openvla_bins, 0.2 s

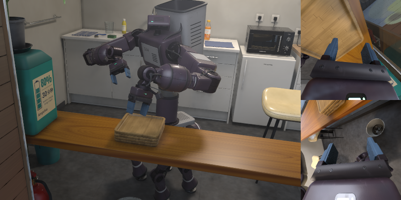R -163 -121 1651, 25 90 -35, -86 37 35, 80. L -60 51 1291, -26 96 8, -75 -15 -64, 65. Camera 1574, 4 -92 -38

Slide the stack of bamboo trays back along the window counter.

128 128 128 128 128 128 218 100 128 142 151 98 106 203
